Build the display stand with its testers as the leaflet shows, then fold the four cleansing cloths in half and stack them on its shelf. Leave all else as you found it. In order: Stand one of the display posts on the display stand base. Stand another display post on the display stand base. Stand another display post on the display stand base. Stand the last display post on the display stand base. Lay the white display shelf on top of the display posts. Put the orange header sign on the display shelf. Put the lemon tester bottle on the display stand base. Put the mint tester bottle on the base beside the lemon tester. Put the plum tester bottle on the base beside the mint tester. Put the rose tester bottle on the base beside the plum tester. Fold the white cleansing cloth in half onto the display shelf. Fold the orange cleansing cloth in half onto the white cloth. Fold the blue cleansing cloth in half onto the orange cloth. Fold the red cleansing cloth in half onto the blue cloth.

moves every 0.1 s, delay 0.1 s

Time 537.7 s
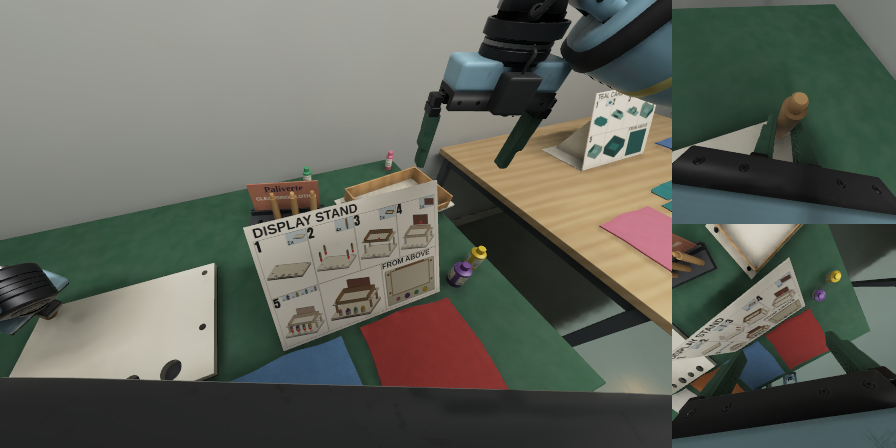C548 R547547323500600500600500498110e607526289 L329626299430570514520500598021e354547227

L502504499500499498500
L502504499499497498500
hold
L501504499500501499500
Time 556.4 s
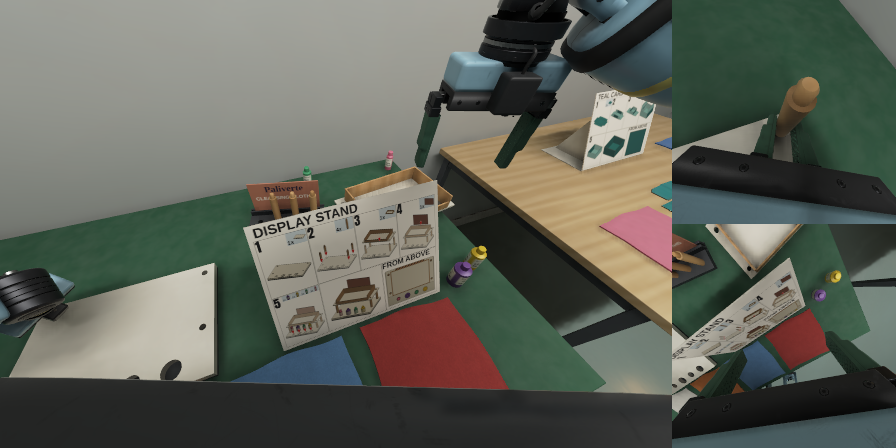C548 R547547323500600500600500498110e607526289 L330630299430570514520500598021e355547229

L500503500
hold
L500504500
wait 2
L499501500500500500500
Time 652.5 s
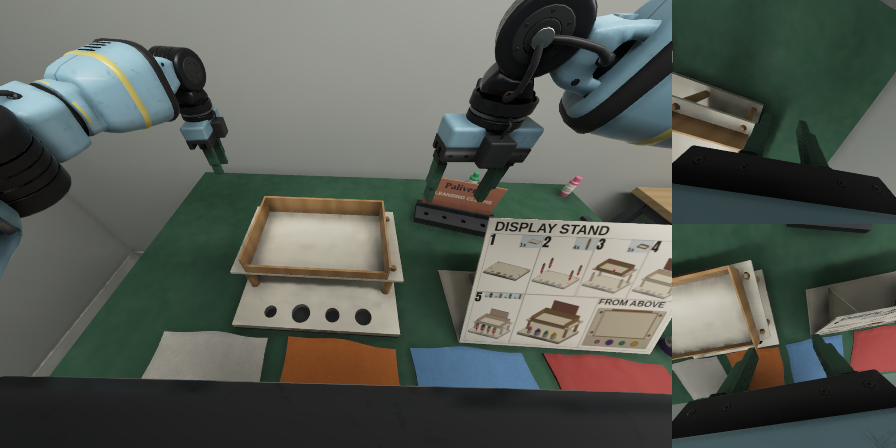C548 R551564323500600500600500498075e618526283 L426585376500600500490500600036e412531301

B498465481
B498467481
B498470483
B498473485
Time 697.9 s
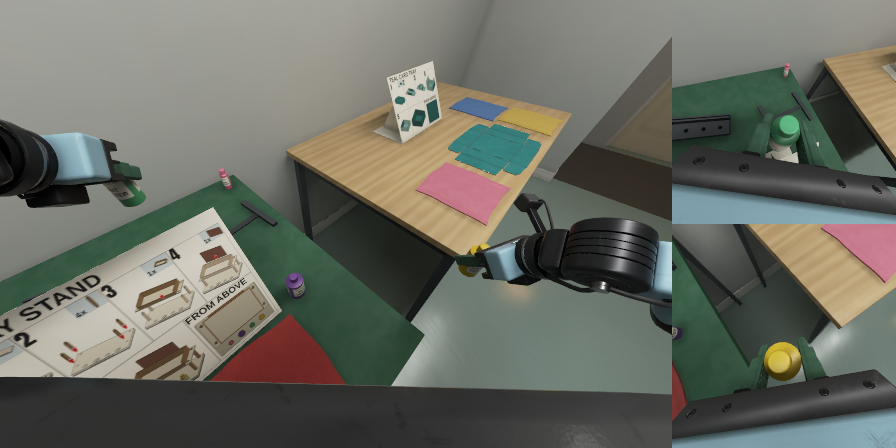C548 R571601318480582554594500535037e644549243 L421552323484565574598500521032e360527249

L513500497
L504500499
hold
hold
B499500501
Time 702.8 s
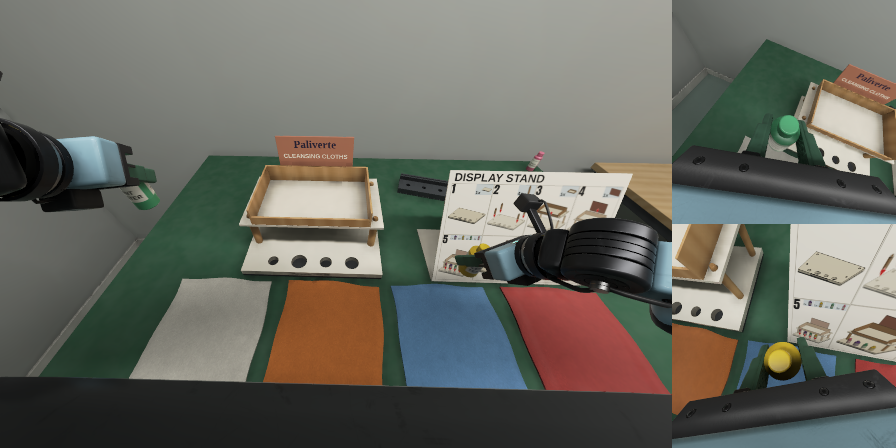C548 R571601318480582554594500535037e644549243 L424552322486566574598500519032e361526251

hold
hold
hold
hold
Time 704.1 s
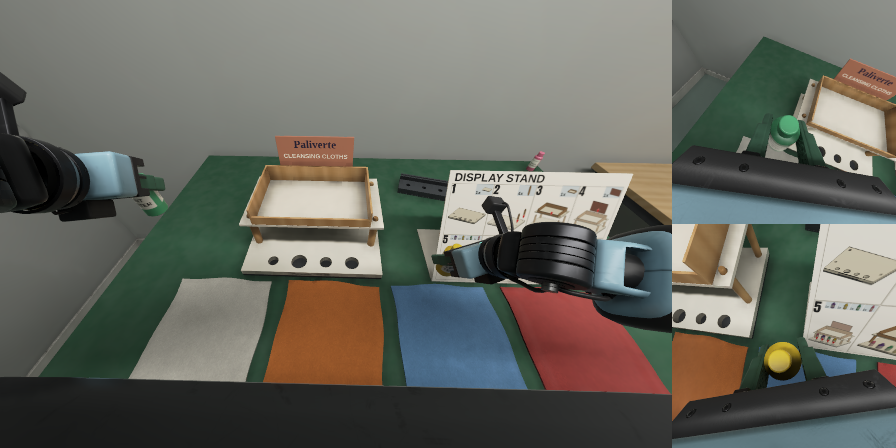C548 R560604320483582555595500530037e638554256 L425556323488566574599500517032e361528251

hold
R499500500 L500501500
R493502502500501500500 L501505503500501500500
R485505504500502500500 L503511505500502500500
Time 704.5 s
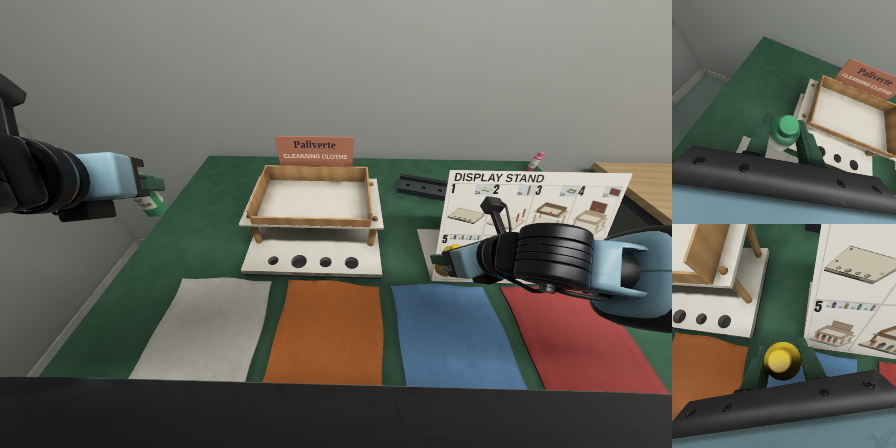C548 R559604320483582555595500530037e638555257 L425557323488566574599500516032e361528251

R475508507500504500500 L505518509500503500500
R468509509500505500500 L506522512500505500500
R465511510501505500500 L506525513500505500500
R465511509501505500500e469513534 L506525512501505500500
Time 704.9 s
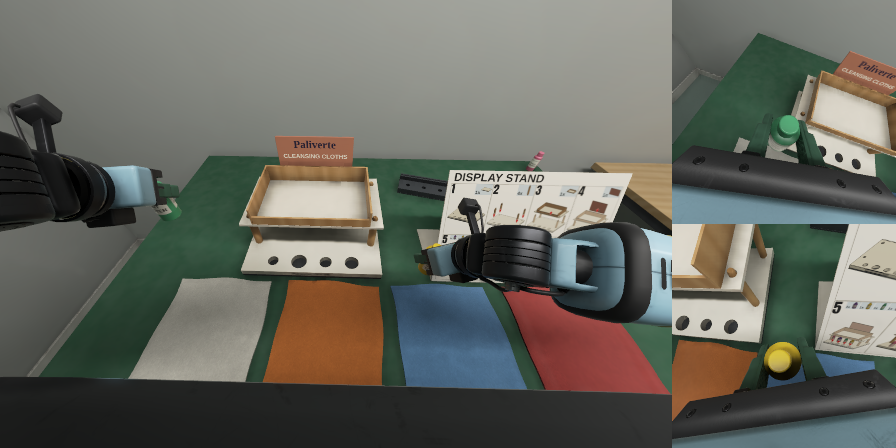C548 R548608323486582556597500525037e628561271 L427565327492566575599500511032e361531254

R466511509500505500500 L507525511501505500500
R467510510500504501500 L508524511500505500500
R468512511500504501500 L509526510500504500500e503505510
R469513512501505500500 L510527508501504500500e505504511
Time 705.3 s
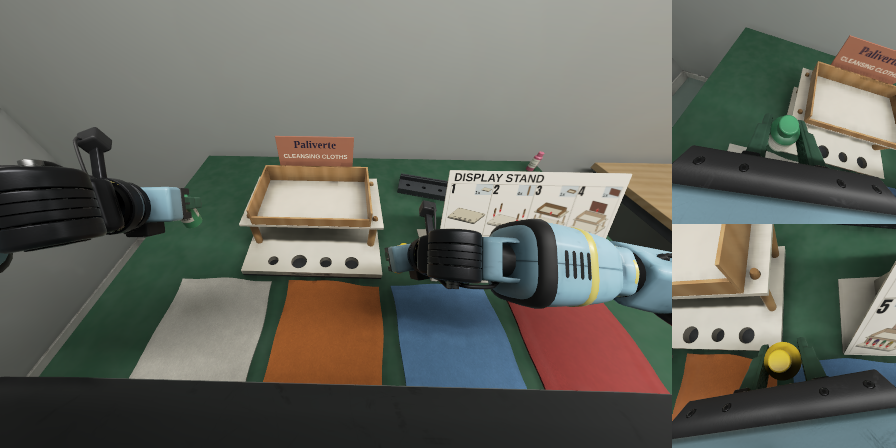C548 R534613328489582557598501518037e614566283 L430576332497566575600500504032e363534257

R472514513501504500500 L513530505500505500500
R475514513500503500500 L515532503500505500500
R478515514500503500500 L516534501500505500500
R479515515500503500500 L517533500500504500500
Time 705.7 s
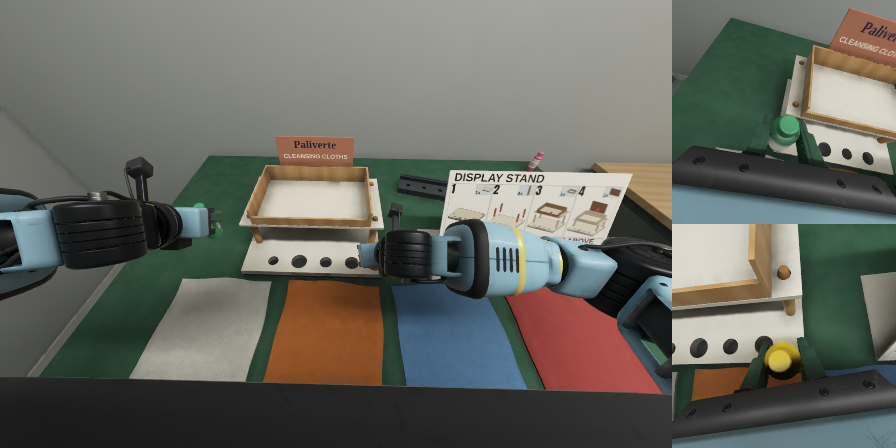C548 R522619333493582557599500512037e600571290 L436590334502565576600501497032e365538264

R478515515500503500500 L518533500500504500500e511511519
R479514515500503500500 L517532500500504500500e511511518
R483512512 L514526500500504500500e510511514
R489509508500501501500 L510519499500503500500e506509509
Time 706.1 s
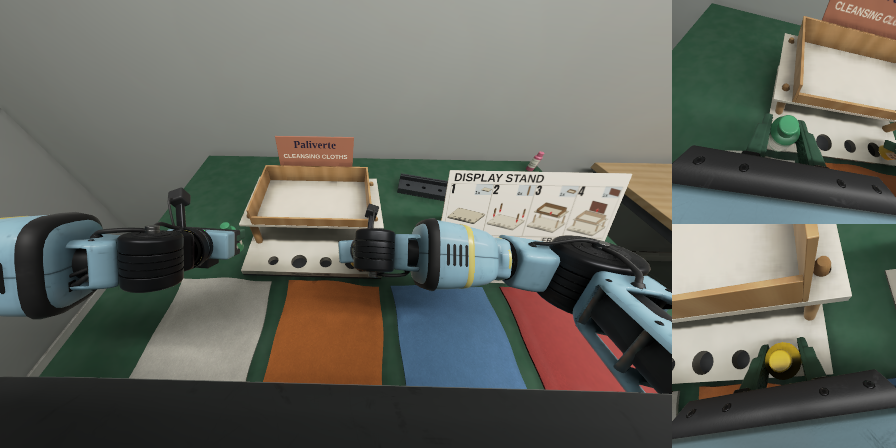C548 R513626340496582557600500507037e590575293 L443604334506566575600501491032e370543271

R494503504 L505509499
R498501501 L502503499
hold
hold
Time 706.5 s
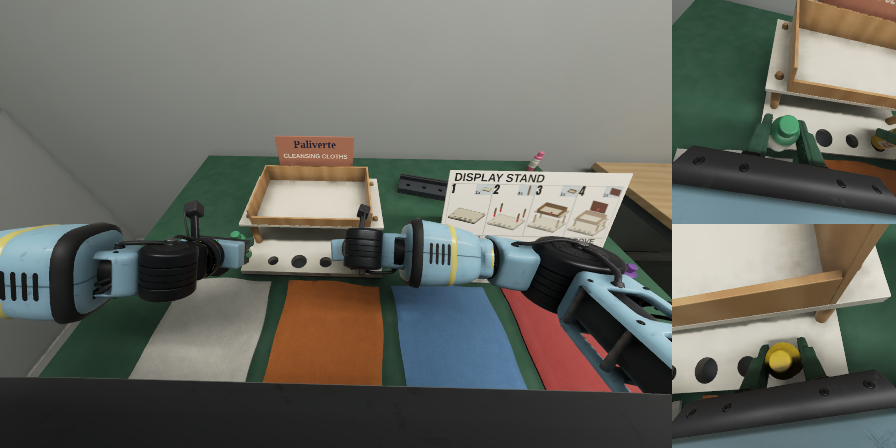C548 R510627341495582558600501507037e588576293 L445607334508565575599501489032e371544272

hold
R502501500500501499500
R503502500
R503504500
R502505500
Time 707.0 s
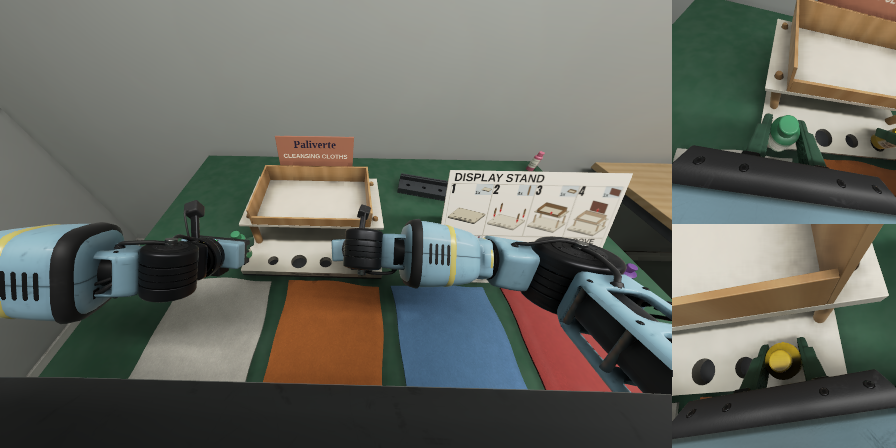C548 R511628342496581558600500506037e588576293 L445607334508565575599501489032e371544272

R500500500
hold
hold
R501500500
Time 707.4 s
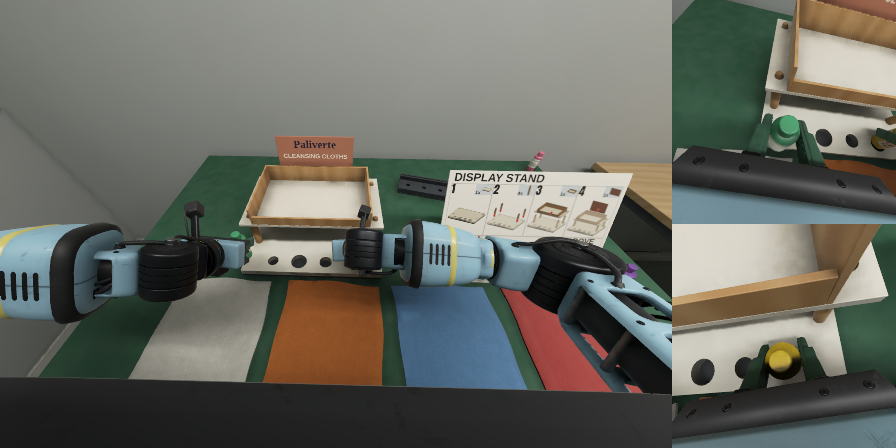C548 R511628341497582558600500506037e588576293 L445607334508566575599501489032e371544272

hold
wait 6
R500499499
hold
R500499498
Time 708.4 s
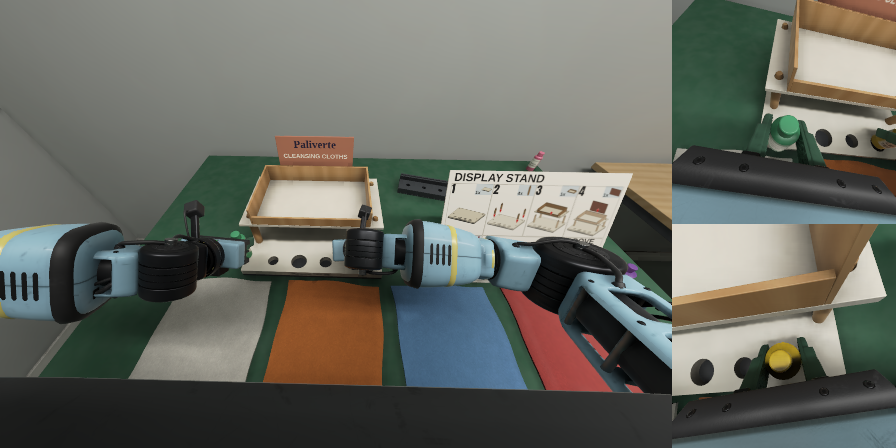C548 R511628341497582558600500506037e589576293 L445607334508566575599501489032e371544272

R500499496
hold
R500500497
hold
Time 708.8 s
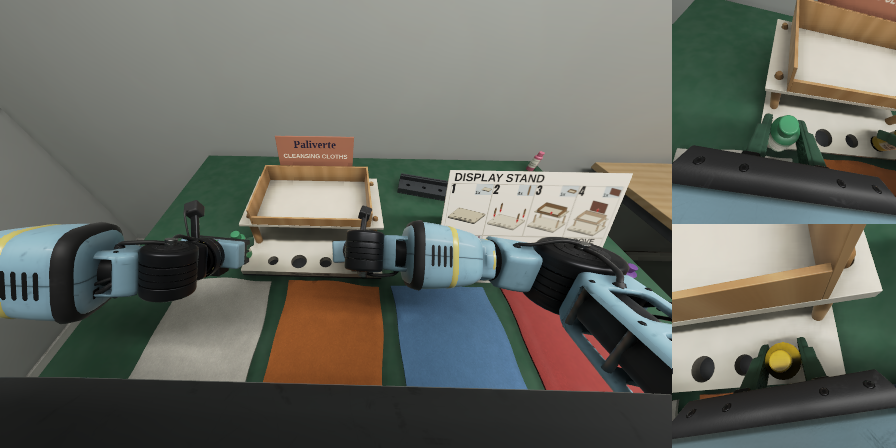C548 R511628340497582558600500506037e589576293 L445607334508565575599501489032e371544272

hold
hold
R500500501
R499502501500499501500
R499503501
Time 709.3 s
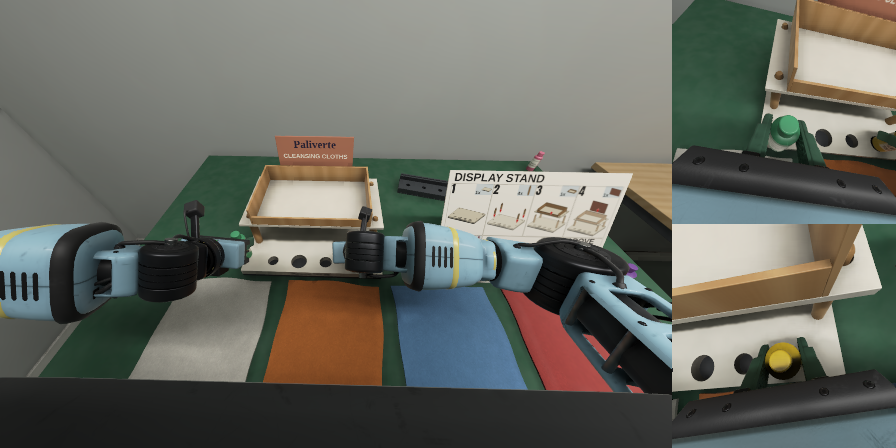C548 R511628340496582558600500506037e589576293 L445607334508566575599501489032e371544272

R500504500
R500504500
R500504500
R499503500
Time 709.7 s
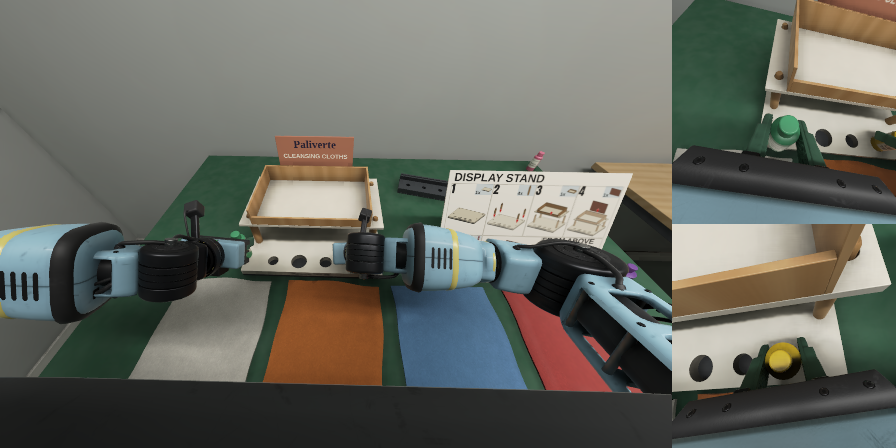C548 R511630340495582558600501507037e589577292 L445607334508566575599501489032e371544272

R499503500
R500504500
R500504500
R500504500
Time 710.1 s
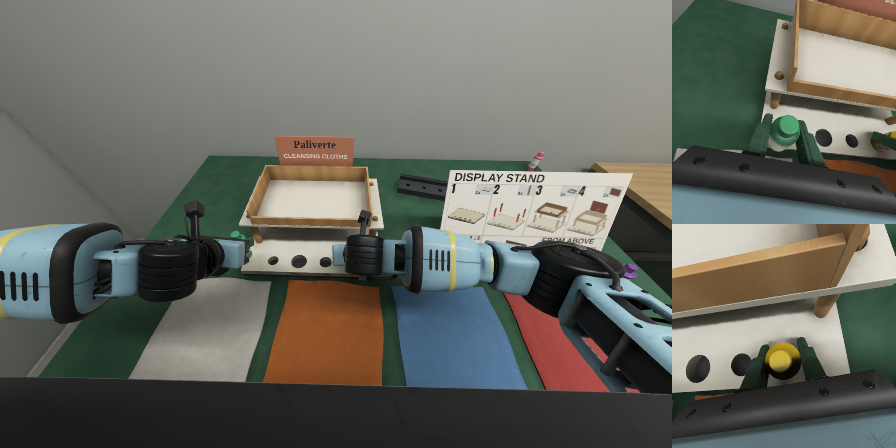C548 R511631340495582558600501507037e589577292 L445607334508566575599501489032e371544272

R500504500
R500504500
R500504500
R500500500
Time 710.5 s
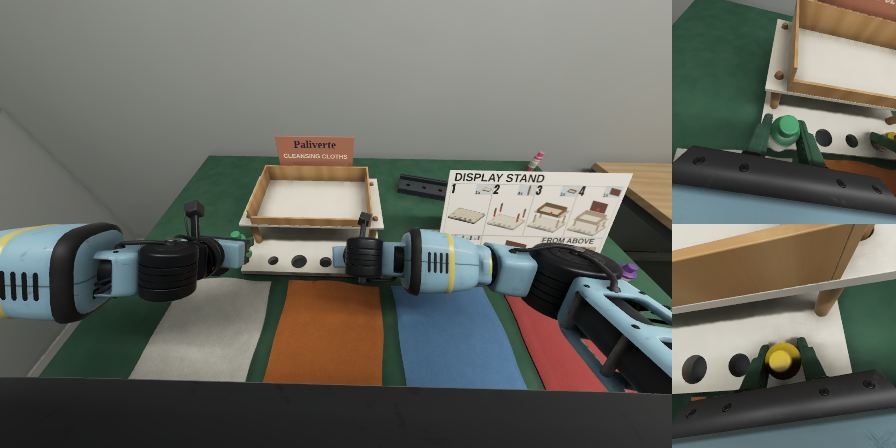C548 R511632340495581558600501507037e589578292 L445607334508565575599501489032e371544273

hold
hold
hold
hold
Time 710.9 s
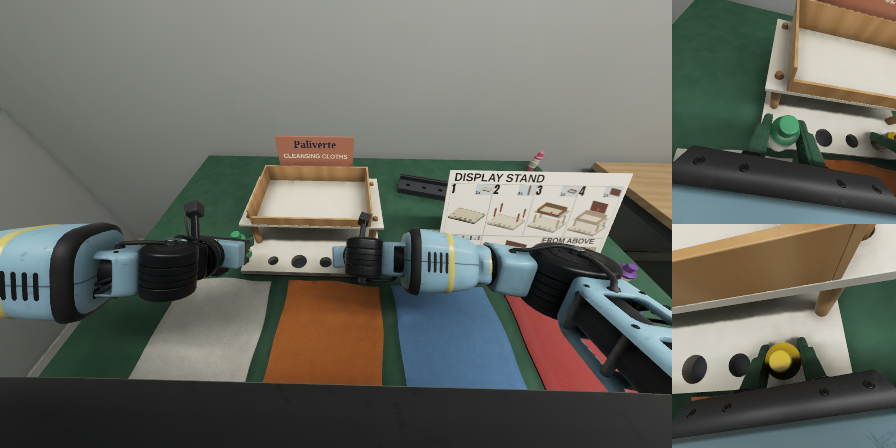C548 R511632340495582558600501507037e589578292 L445607334508566575599501489032e371544272

hold
R500500500500500500517
hold
hold
hold
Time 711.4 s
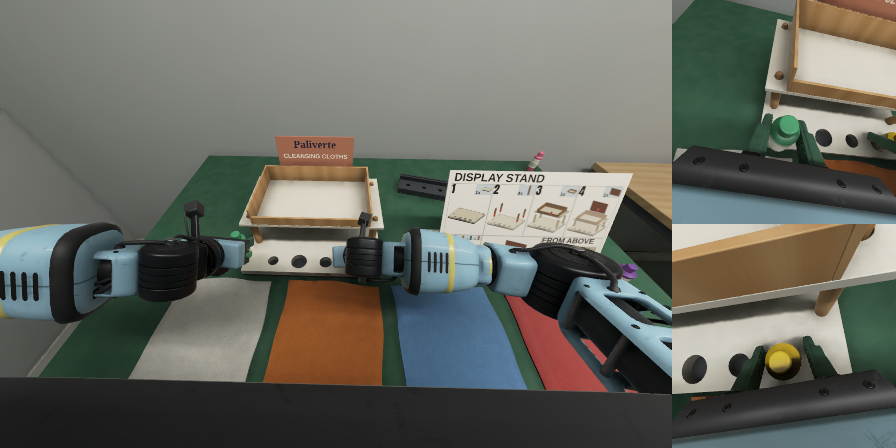C548 R511632340495582558600501507054e589578292 L445607334508565575599501489032e371544272

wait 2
R501495496 L504501500
R501489492 L508502501
R501483488 L513503502
R501479485 L517504502
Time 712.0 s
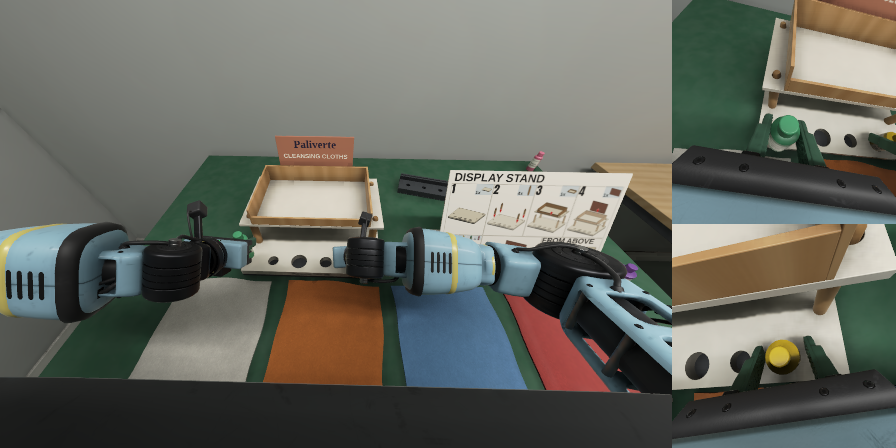C548 R511629338495582558600501507054e590576292 L448608334508565575599501489032e373545276

R504477484 L519504502
R506478484 L520505503
R509483488500496499500 L523506503e521504520
R512489492500492499500 L526508503e525504522
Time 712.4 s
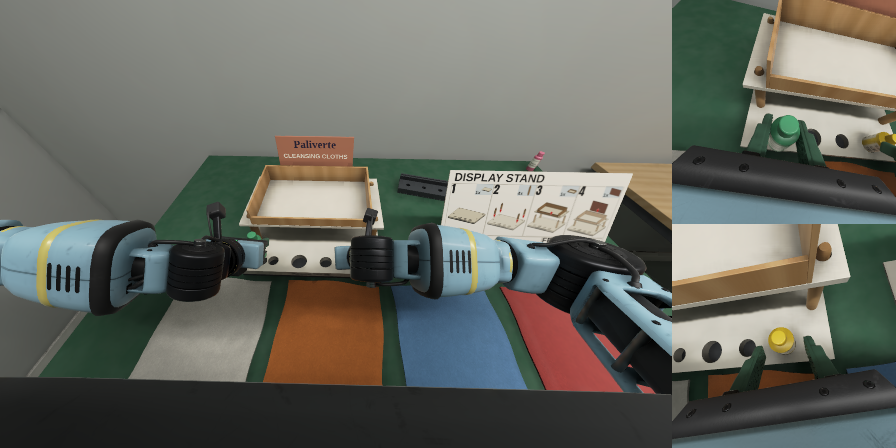C548 R513620331495581558600501508054e594573292 L456610335508566575599501489032e381547284

R516492495500490500500 L528508503e527506522
R518494495500490500500 L528509503e526509520
R519494495500490500500 L528509503e526509518
R519494496500490500500 L528508503e527509516
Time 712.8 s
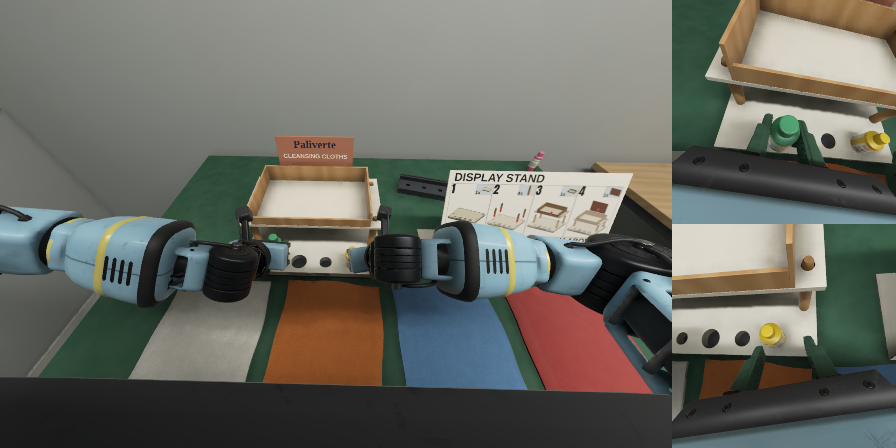C548 R520616328487581557598500522054e606568288 L468614336508566575599501489032e392550292

R519494496499490500500 L527508503e527508514
R519495495499490499500 L528509503e527509513
R518496496500490499500 L527509504e527510512
R518497497500489500500 L527511504e527511511
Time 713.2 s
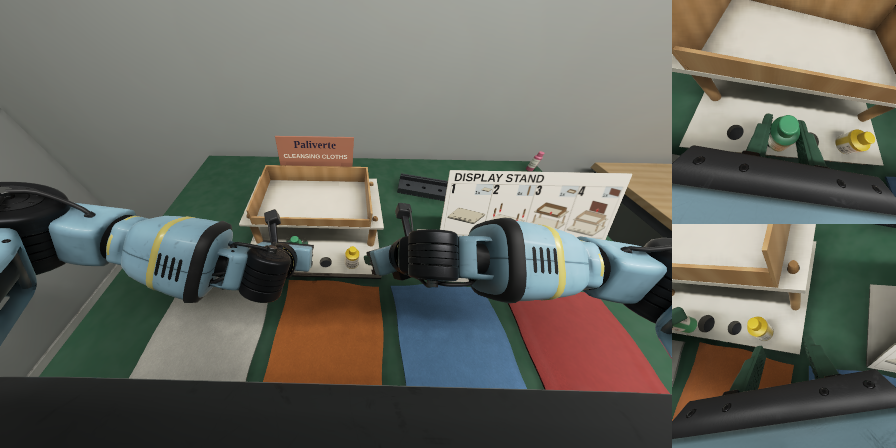C548 R528614327479582554593499536054e617564281 L480618338508566575599500489032e404555298

R517498498500489500500 L526512505e526511509
R516498498500489500500 L525512506e525510507
R513500498500490500500 L519511505e520509504
R510500499500493500500 L514508503e515506503
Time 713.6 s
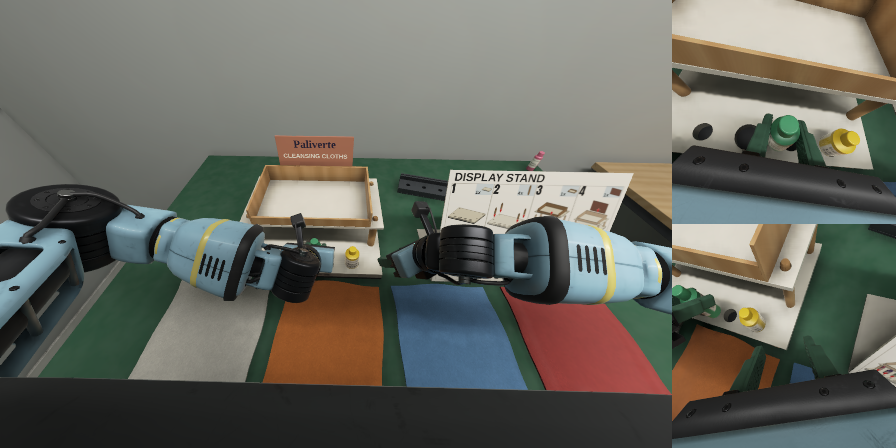C548 R535613326471582550586499551054e625560274 L491623340508566575599500490032e415559301

R505500500 L507504501
R501500500500499500500
hold
hold
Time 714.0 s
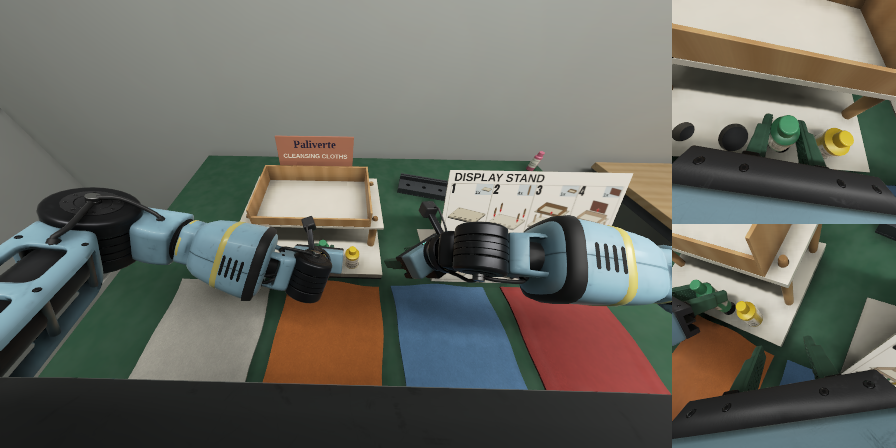C548 R537613326469582549583499555054e627559272 L493624340508566575599500489032e417559302

hold
L502501500
L503503501
L503504501
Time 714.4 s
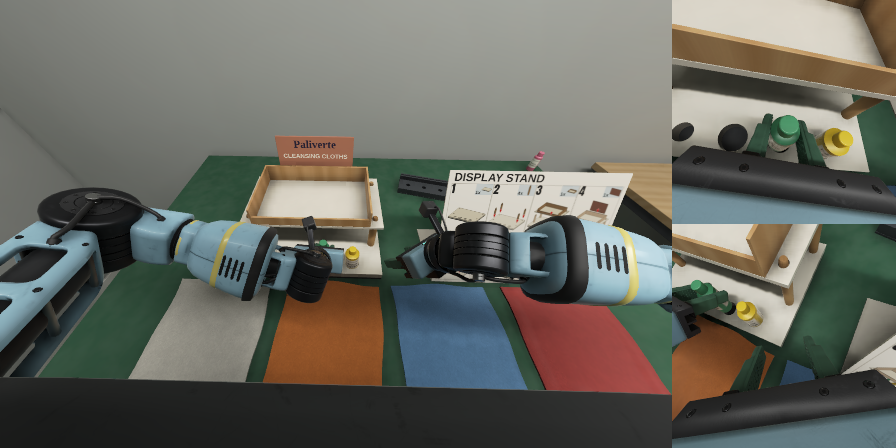C548 R537613326469582549584499555054e627559272 L494625341508566575599500489032e417560302

L502504501
L501504500
L500504500
L500504500
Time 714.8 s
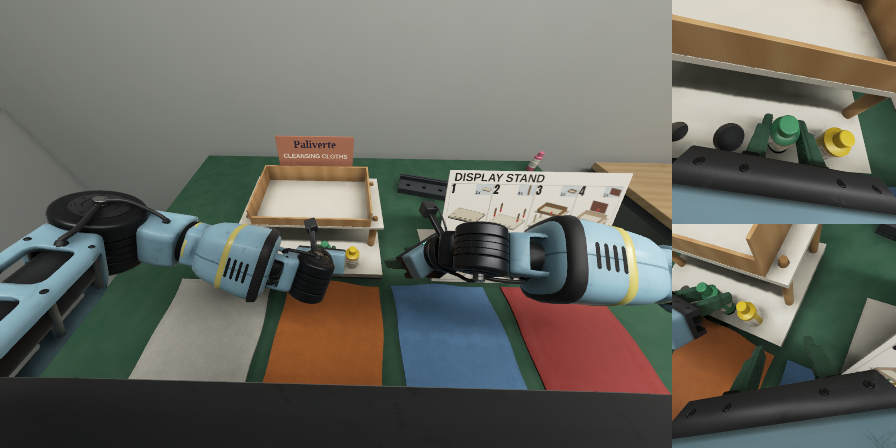C548 R537613326469582549584499555054e627559272 L495626341508565575599500489032e418561302

L500505500
L500500500
hold
hold
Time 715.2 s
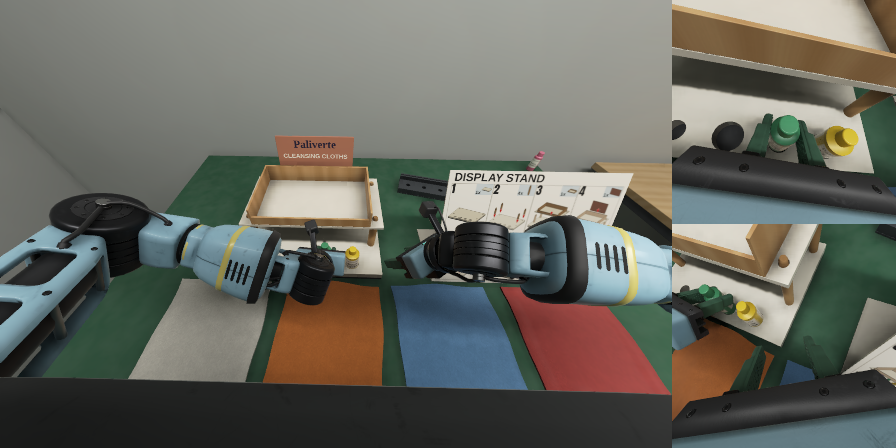C548 R537613326469582549584499555054e627559272 L495627341508566575599500489032e418562301

hold
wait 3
L500500499
L500501498
L500502499
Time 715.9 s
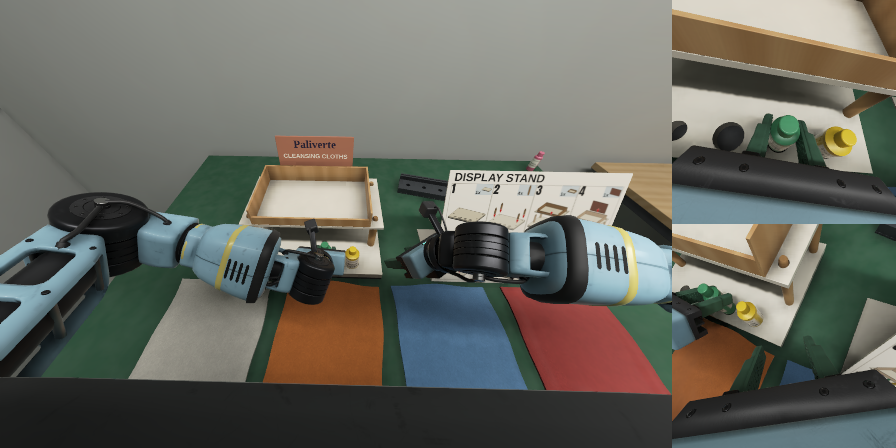C548 R537613326469582549584499555054e627559272 L495627340508566575599500489032e418562301

L500503500
L500503500
L500503500
L500503500
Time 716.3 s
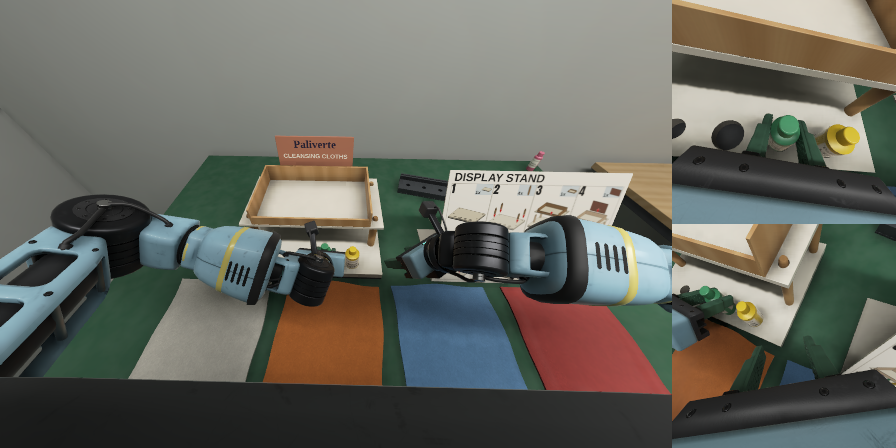C548 R537613326469582549584499555054e627559272 L495628340508566575599500489032e418563301

L500503500
L500503500
L500503500
L500504500
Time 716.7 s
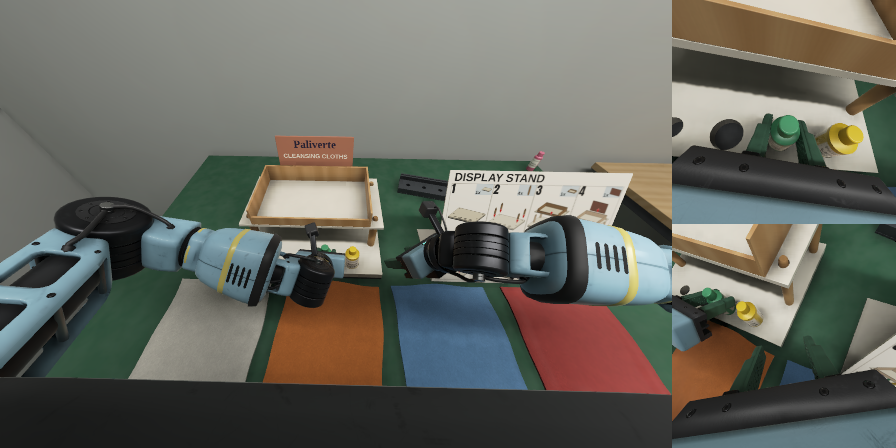C548 R537613326469582549584499555054e627559272 L495630340508565575599500489032e418564301

L500504500
L500503500
L500503500
L500504500
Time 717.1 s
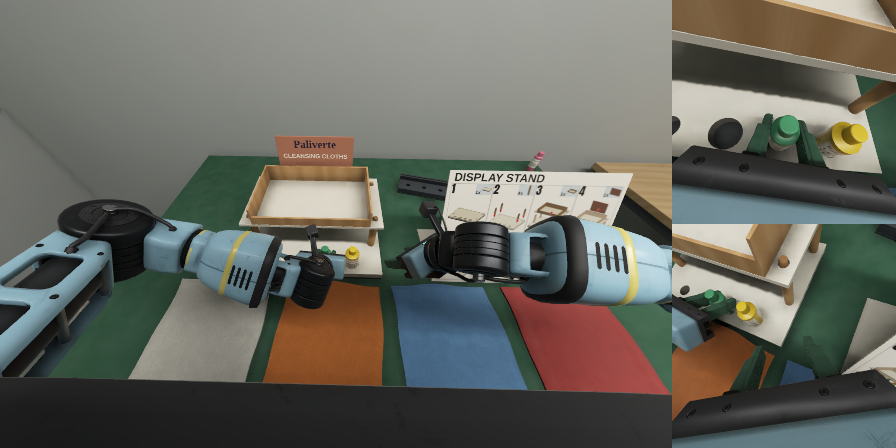C548 R537613326469582549584499555054e627559273 L495631340508565575599500489032e418565301

L500500500
hold
hold
hold
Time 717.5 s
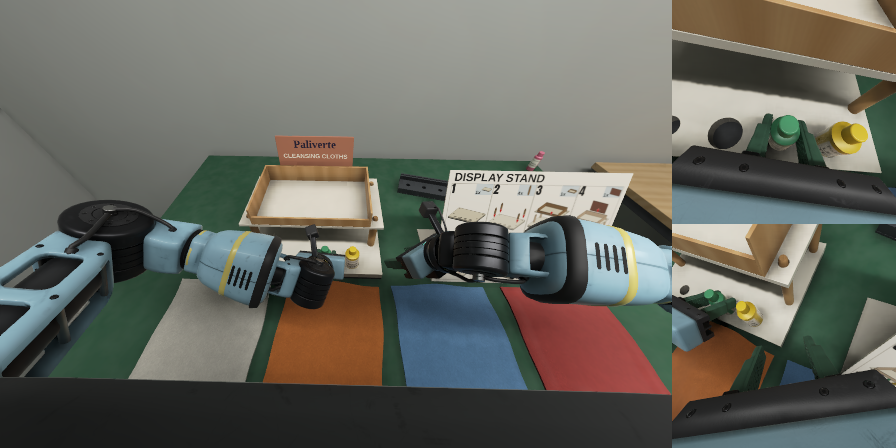C548 R537613326469582549584499555054e627559272 L495631340508566575599500489032e418565301

hold
hold
L500500500500500500517
hold
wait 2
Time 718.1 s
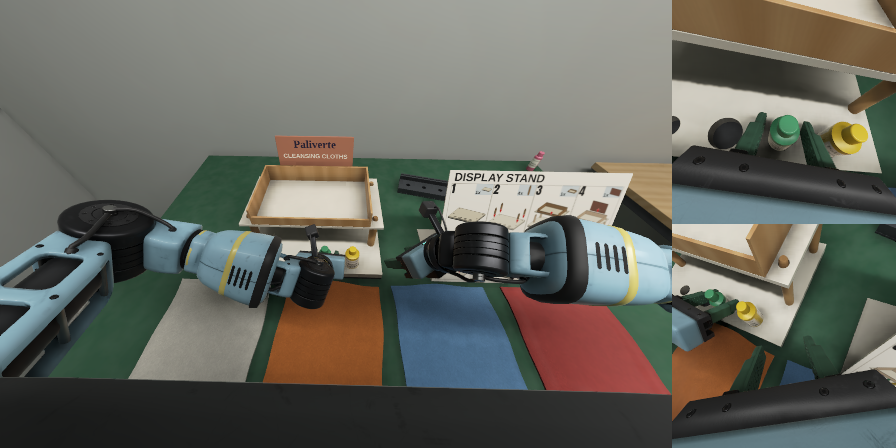C548 R537613326469582549584499555054e627559272 L495631340508566575599500489049e418565301

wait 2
R507496500500503500500 L499494493
R515492500500506500500 L498486484
R524487500500509500500 L498477476
R530484500499512500500 L499474472500500500503e498489502
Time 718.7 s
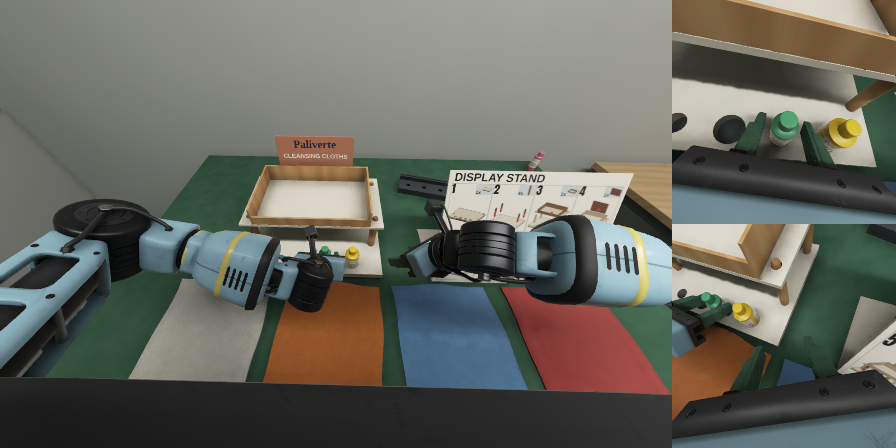C548 R542611326472582550587499550054e630558269 L494627336508565575599500489049e417563301

R538483500500514500500 L500478479499499500500
R543484500500516500500 L500486488498497501500
R545486499500516500500 L501490492497497501500
R546486498501516500497 L502490493497497500500
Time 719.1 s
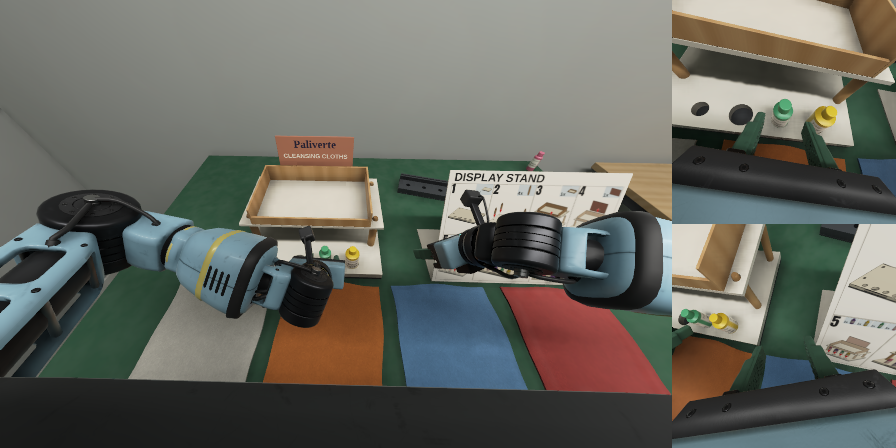C548 R558604326483582555595500530054e637553258 L494618328506567574600500492052e417560302

R545486498501515500500 L502489494497497500500
R546485498500515500500 L502489495497497500503
R546486498500515500500 L502489495497497500500
R547486497501516500500 L501489496496497501500
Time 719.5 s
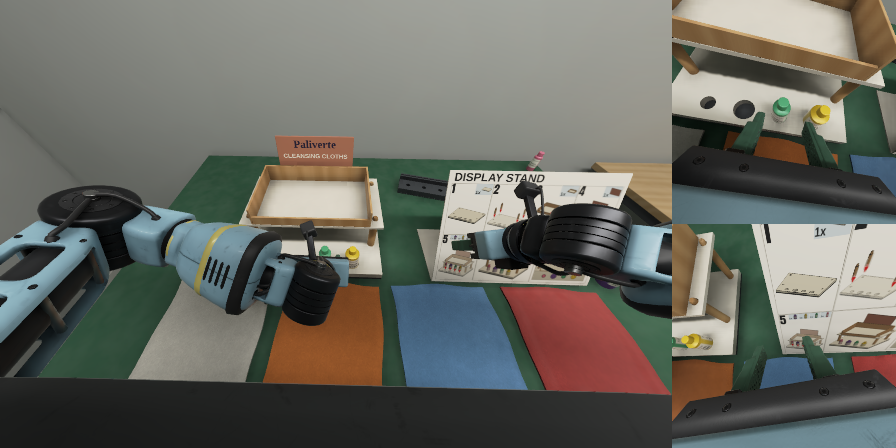C548 R578597325496581558600500508051e643549245 L495614325503570571600500496055e419558302

R546488494501516500500 L499489496497497501500e504492502
R545490490501515499500 L499490497497496500500e502492502
R545492486502515499500 L498492498497496499500
R545494483503514499497 L498492499497496500503
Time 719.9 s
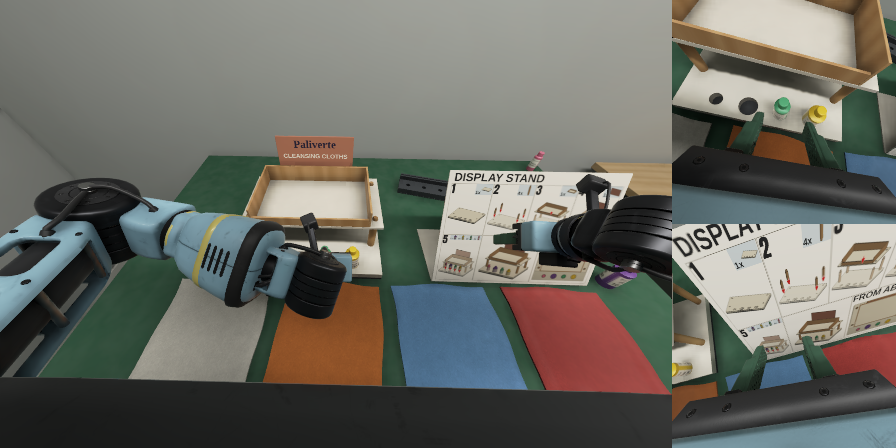C548 R598593322510580559599500485051e646545232 L495609324499574567600500501055e420556303

R544495482503514498500 L497492498498497500500
R544494481503514498497 L497492498498497500500
R544494481503513499500 L497493499497497500500
R544495481502513499500e498497467 L497493500497496500500
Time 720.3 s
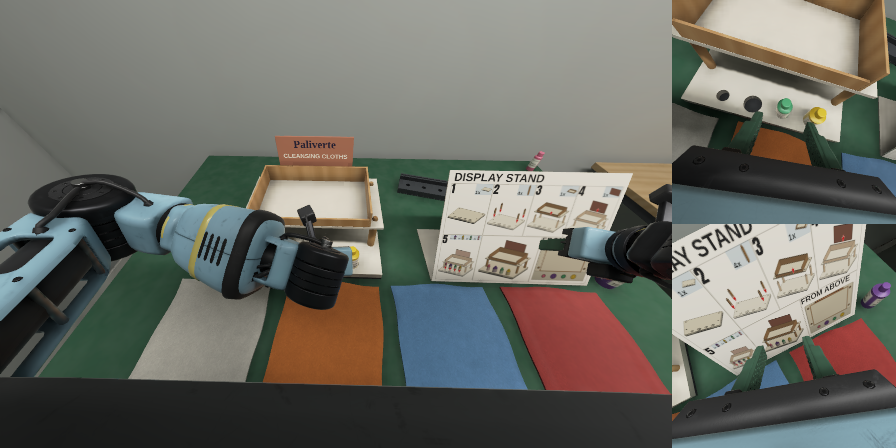C548 R617590314523577559594499465049e647541215 L493606323496576565600500506058e420554303

R544495481502514498500e497498470 L496492500497496500500
R545494481503514498500e495496472 L496492500497497500503
R544495481503514499500e495495472 L496492500498497500500
R544494481503514499500 L496493499498496500500
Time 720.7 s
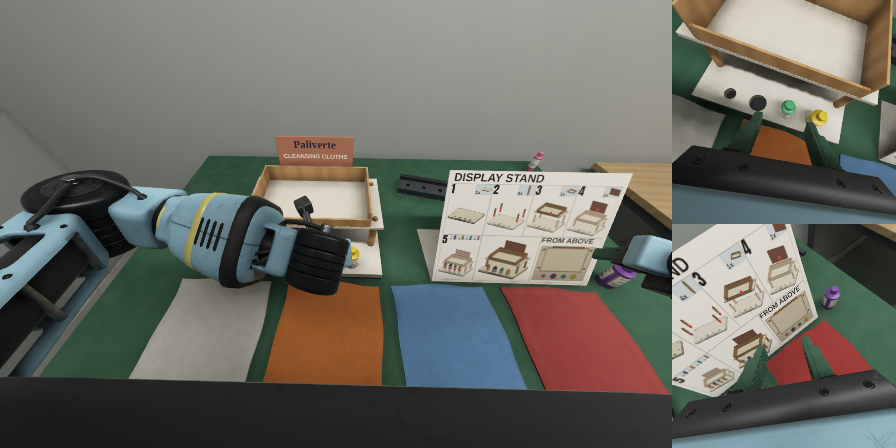C548 R636588306537575556584499446048e645540202 L492603323493579561599500511061e419553303

R544494481503514498500 L496492499498496499500
R542496481502513498500 L496493499497497499500
R534496484502511499500 L496493500498498500500e499492501
R524496488501508499500 L497496500499498500500e501489501
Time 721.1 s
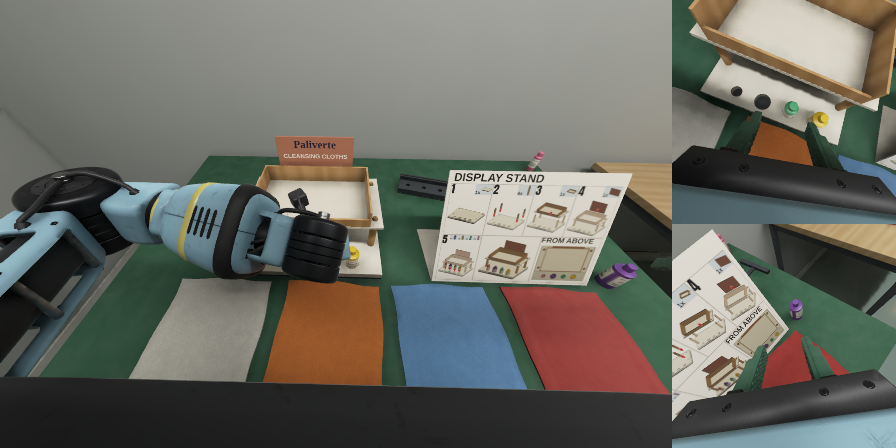C548 R655586298549572550572500431048e643538194 L490599323491581558599500516061e418551303

R513498494501504499500 L499498500499499500500
R505499498
hold
hold
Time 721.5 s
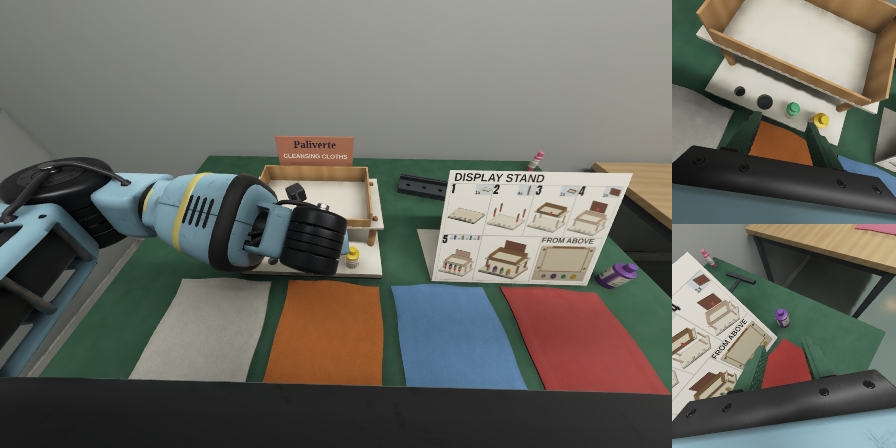C548 R659585295552570549568500427048e643538193 L490598323490582557599500517061e418549303

hold
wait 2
B500498499
B500495499
B501493498
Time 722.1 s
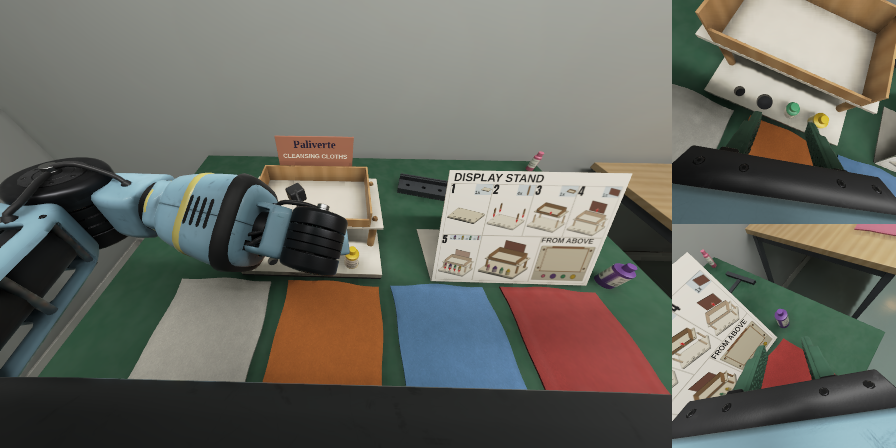C548 R659585295552570549569500427048e643538193 L490598323490582557599500517061e419549303

B501490498
B501488497
B501486496
B502483495
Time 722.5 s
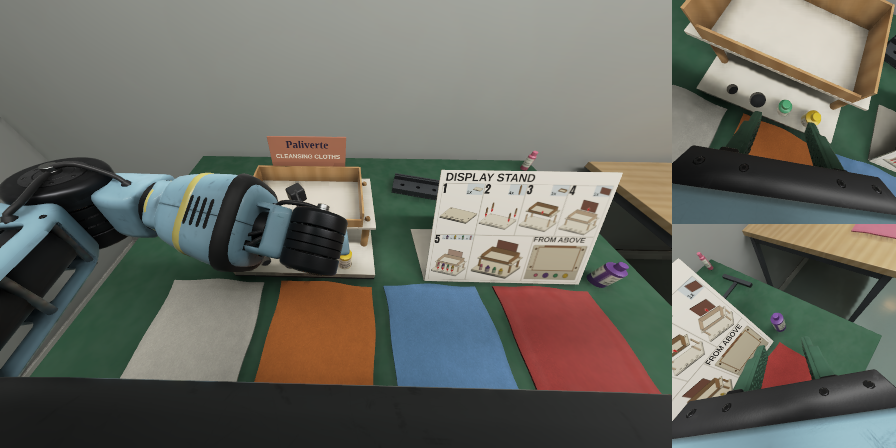C548 R659585295552570549569500427048e643538193 L490598323490582557599500517061e418549303

B502481495
B502479495
B502477494
B502475494
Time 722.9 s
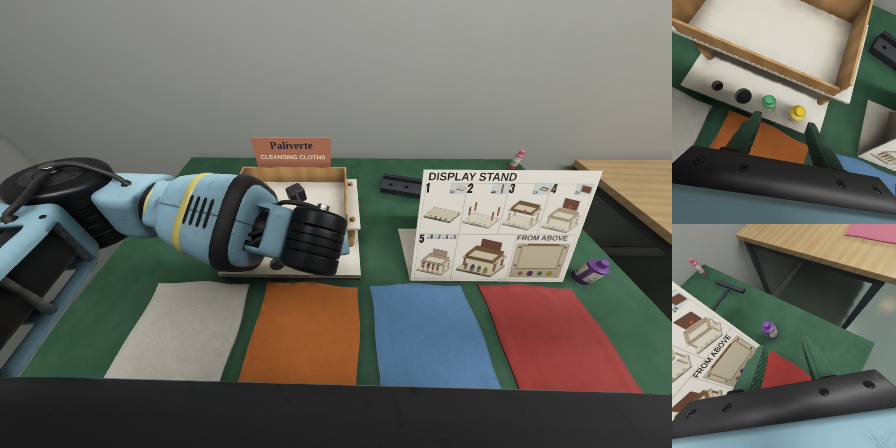C548 R659585295552570549569500427048e643538193 L490598323490582557599500517061e418549303

B502473493
B503471493
B503470492
B503468492
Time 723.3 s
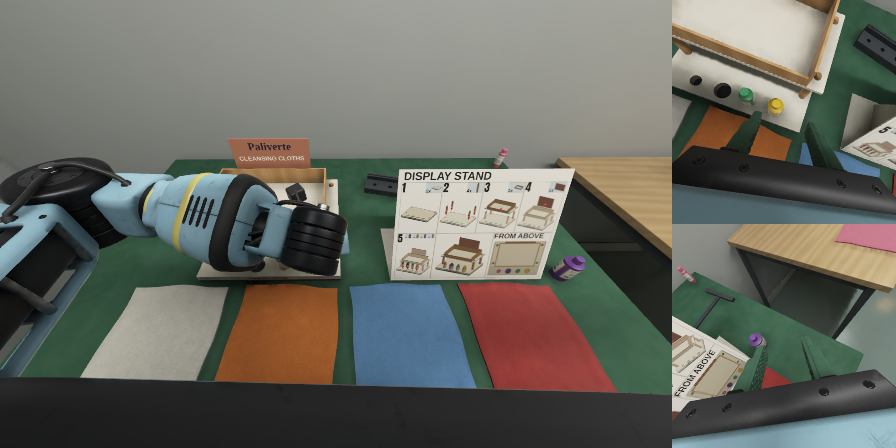C548 R659585295552570549569500427048e643538193 L490598323490582557599500517061e418549303

B503467491
B503465491
B503464491
B503463491
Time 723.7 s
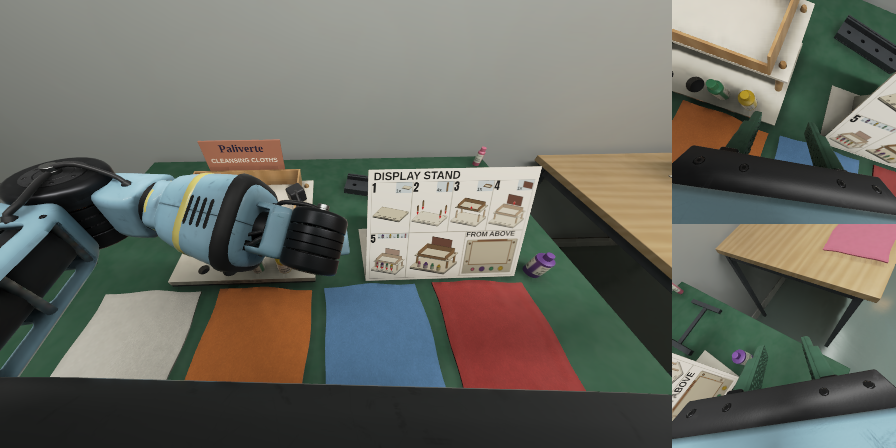C548 R659585295552570549569500427048e643538193 L490598323490582557599500517061e418549304

B503462490
B503461489
B503460489
B504460490
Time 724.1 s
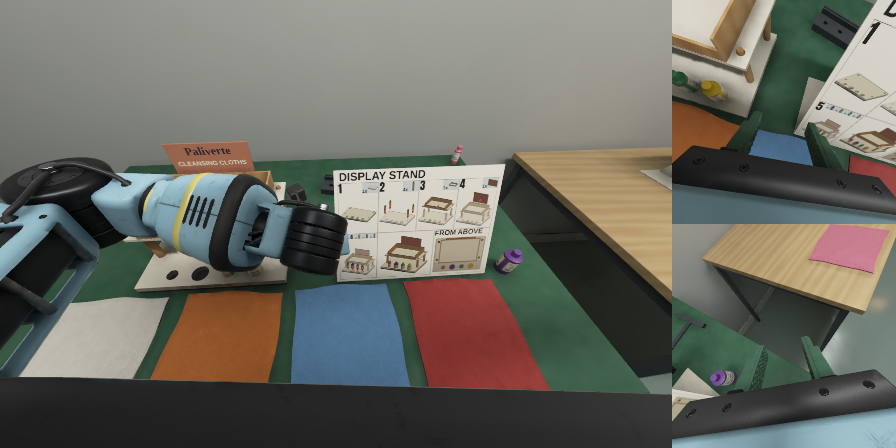C548 R659585295552570549569500427048e643538193 L490598323490582557599500517061e418549304

B504460490
B504459490
B503459489
B503459489
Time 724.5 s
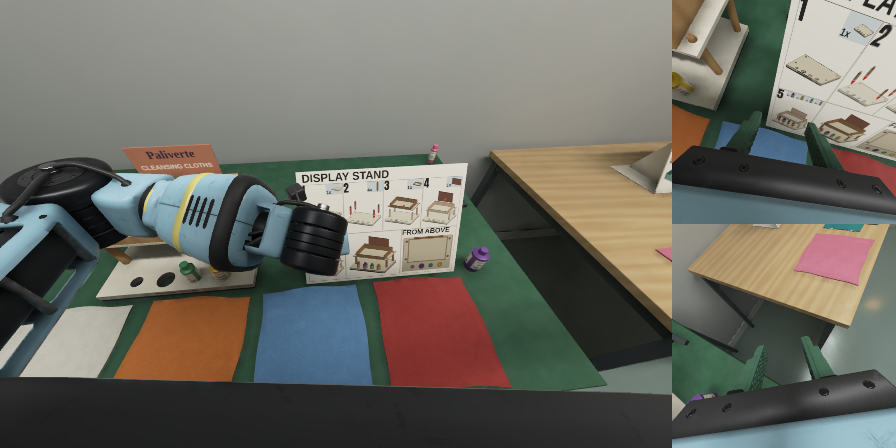C548 R659585295552571549569500427048e642538193 L490598323490582557599500517061e418549303

B503459489
B504460490
B504460490
B503460490
